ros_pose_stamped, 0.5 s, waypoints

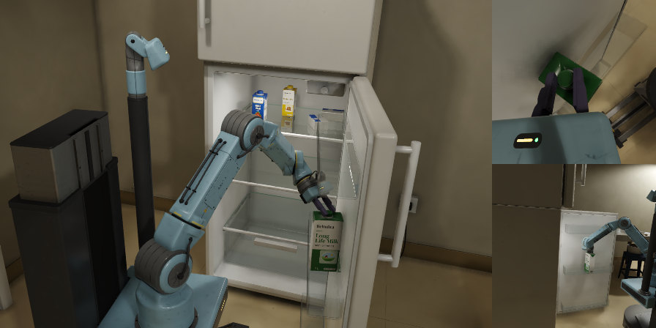R 457 381 707, 62 -52 -59, -64 -76 0, 26. Base. Camera 416 -913 1401, -15 91 -39, 98 18 3
pose: {position: {x: 0.4566, y: 0.3809, z: 0.7067}, orientation: {x: 0.836, y: -0.307, z: 0.428, w: 0.155}}
gripper: {position: 0.0260}
base: {forward: 0.0000, left: 0.0000, turn_left: 0.000}

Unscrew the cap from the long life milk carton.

pose: {position: {x: 0.4613, y: 0.3764, z: 0.7070}, orientation: {x: 0.884, y: -0.102, z: 0.454, w: 0.053}}
gripper: {position: 0.0000}
base: {forward: 0.0000, left: 0.0003, turn_left: 0.000}
